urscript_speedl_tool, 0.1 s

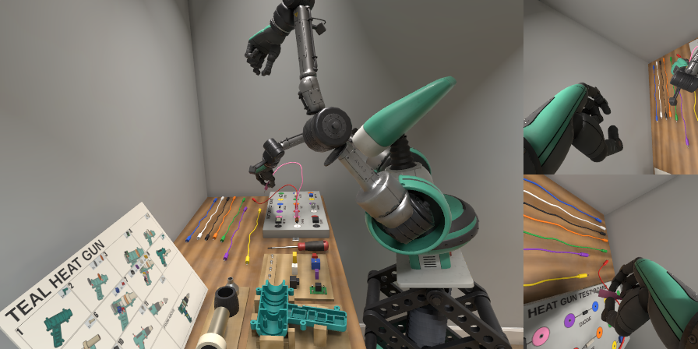R 8 394 1211, 27 92 29, -63 -6 77, 1, tips 17 34 106, 19 57 108, 6 44 66, -10 42 59, -22 41 53. L -7 -28 937, -39 92 -6, 42 12 -90, 11, tips 18 -28 106, 18 -66 108, 6 -43 75, -10 -40 66, -21 -39 60. Base. Camera 536, -1 27 96, 100 5 0

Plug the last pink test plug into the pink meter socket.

speedl(in_tool([0.025, -0.084, 0.023, -0.29, -0.35, -0.52]), a=5) # right
rq_move(255) # right
set_thumb([0.000, 0.000, 0.000]) # right
set_index([0.000, 0.000, 0.000]) # right
set_middle([0.000, 0.000, 0.000]) # right
set_ring([0.000, 0.000, 0.000]) # right
set_little([0.000, 0.000, 0.000]) # right
speedl(in_tool([0.000, 0.000, 0.000, 0.00, 0.00, 0.00]), a=5) # left
rq_move(226) # left
set_thumb([0.000, 0.000, 0.000]) # left
set_index([0.000, 0.000, 0.000]) # left
set_middle([0.000, 0.000, 0.000]) # left
set_ring([0.000, 0.000, 0.000]) # left
set_little([0.000, 0.000, 0.000]) # left
set_base([0.000, 0.000, 0.00])
